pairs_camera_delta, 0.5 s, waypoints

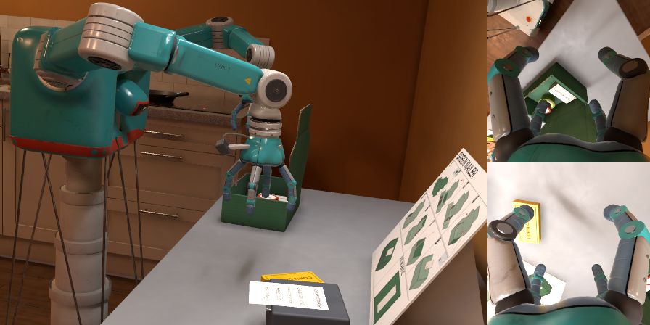R 28 72 1058, -8 97 22, 26 -19 95, 109, tips 0 -61 123, 61 0 123, 0 61 123, -61 0 123. L 27 -101 1657, -10 99 10, 21 -7 97, 95, tips 0 54 123, 55 0 123, 0 -54 123, -54 0 123. Base. Camera 433, 9 -97 -21

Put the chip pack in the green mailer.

R: position x=+45 y=+31 z=-76 rotation rx=-0.9 ry=+8.2 rz=+1.8 grip=+1 index index_x=+0 index_y=+0 index_z=+0 middle middle_x=+0 middle_y=+0 middle_z=+0 ring ring_x=+0 ring_y=+0 ring_z=+0 | L: position x=+0 y=+0 z=+0 grip=+1 thumb thumb_x=+0 thumb_y=+0 thumb_z=+0 index index_x=+0 index_y=+0 index_z=+0 middle middle_x=+0 middle_y=+0 middle_z=+1 ring ring_x=+0 ring_y=+0 ring_z=+0 | base forward=+0 left=+0 turn_left=+0.0
